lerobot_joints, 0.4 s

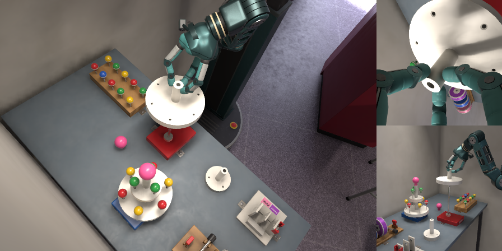R joints -29 20 132 -53 -105 -124, 499 103 336, 51 5 -86, -51 82 -26, 20, tips 0 -21 152, 12 7 150, -17 10 152. Torso joints 772. Camera 872 328 913, -45 -20 -87, -64 75 15
{"j1.pos": -29.2, "j2.pos": 20.4, "j3.pos": 132.3, "j4.pos": -53.5, "j5.pos": -104.7, "j6.pos": -124.0, "grip.pos": 13, "thumb_x.pos": 0.0, "thumb_y.pos": -21.4, "thumb_z.pos": 152.1, "index_x.pos": 11.8, "index_y.pos": 6.8, "index_z.pos": 150.5, "middle_x.pos": -16.9, "middle_y.pos": 9.8, "middle_z.pos": 151.8, "t1.pos": 772.2}

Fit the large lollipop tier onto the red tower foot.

{"j1.pos": -29.4, "j2.pos": 18.8, "j3.pos": 132.0, "j4.pos": -53.0, "j5.pos": -103.4, "j6.pos": -122.4, "grip.pos": 3, "thumb_x.pos": -1.0, "thumb_y.pos": -12.5, "thumb_z.pos": 148.1, "index_x.pos": 12.1, "index_y.pos": 5.7, "index_z.pos": 150.5, "middle_x.pos": -7.9, "middle_y.pos": -1.2, "middle_z.pos": 145.8, "t1.pos": 772.3}
